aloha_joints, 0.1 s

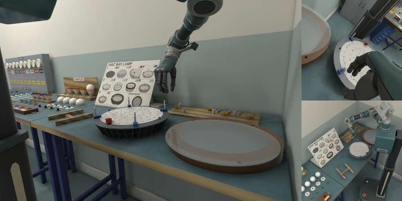R joints 59 62 -80 84 105 -98 -129, 399 -333 136, -3 -5 -100, -86 51 1, 34, tips 15 22 125, 23 71 126, 6 71 125, -10 40 66, -22 39 60. Torso joints 823. Base. Camera -351 -407 249, 96 20 -21, 19 -98 -5
[1.035, 1.086, -1.389, 1.463, 1.825, -1.704, -2.247, 0.35, 0.015, 0.022, 0.125, 0.023, 0.071, 0.126, 0.006, 0.071, 0.125, -0.010, 0.040, 0.066, -0.022, 0.039, 0.060, 0.823, 0.000, 0.000, 0.000]

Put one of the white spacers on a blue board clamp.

[0.975, 1.100, -1.326, 1.320, 1.941, -1.571, -2.102, 0.32, 0.015, 0.024, 0.124, 0.023, 0.067, 0.125, 0.006, 0.067, 0.124, -0.010, 0.040, 0.064, -0.021, 0.038, 0.059, 0.823, 0.000, 0.000, 0.000]
